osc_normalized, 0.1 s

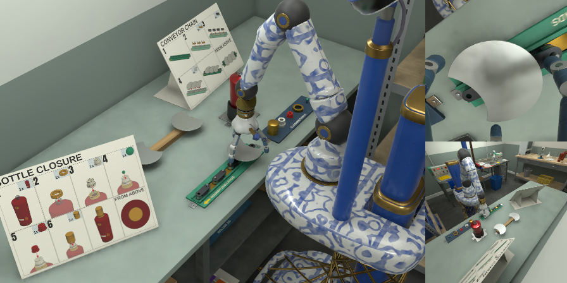R 381 -28 50, -1 0 -100, 88 47 -1, 139, tips 0 -79 146, 65 38 148, -69 40 147. Base. Camera -360 1182 1253, 45 -62 -64, -81 -59 0

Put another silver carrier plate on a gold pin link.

[0.035, -0.002, 0.065, 0.000, -0.001, 0.007, -1.00, 0.000, 0.000, 0.000, 0.000, 0.000, 0.000, 0.000, 0.000, 0.000, 0.000, 0.000, 0.000]
